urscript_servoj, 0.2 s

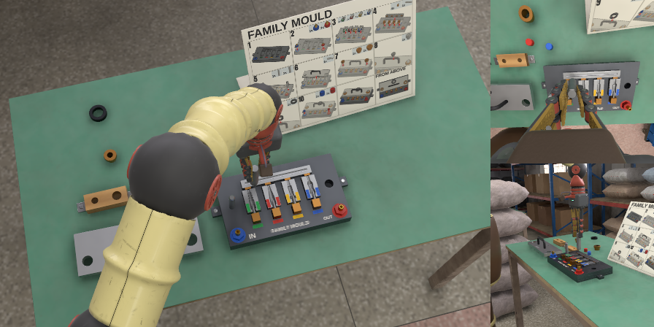R joints 57 23 31 88 1 39 -37, 354 -486 141, 0 1 -100, -34 -94 -1, 18. Torso joints 284. Base. Camera -99 -149 1433, 33 -23 -91, -56 -83 1
servoj([0.9894, 0.3976, 0.5444, 1.5279, 0.0122, 0.6764, -0.6529])
rq_move(220)
set_torso([0.284])
set_base([0.000, 0.000, 0.0000])

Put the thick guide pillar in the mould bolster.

servoj([1.0824, 0.4651, 0.5134, 1.4440, -0.0018, 0.7170, -0.7350])
rq_move(237)
set_base([0.000, 0.000, 0.0001])
